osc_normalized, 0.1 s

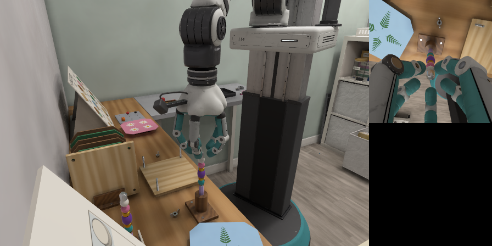R 659 154 185, 0 0 -100, -92 -39 0, 31, tips 0 -24 146, 22 -8 146, 14 18 146, -13 19 146, -22 -8 146. Camera 1028 454 444, -67 -64 -38, -68 73 -2

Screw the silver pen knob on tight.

[0.007, 0.001, 0.111, -0.001, -0.003, 0.019, 0.57, 0.000, 0.000, 0.000, 0.000, 0.000, 0.000, 0.000, 0.000, 0.000, 0.000, 0.000, 0.000, 0.000, 0.000, 0.000]
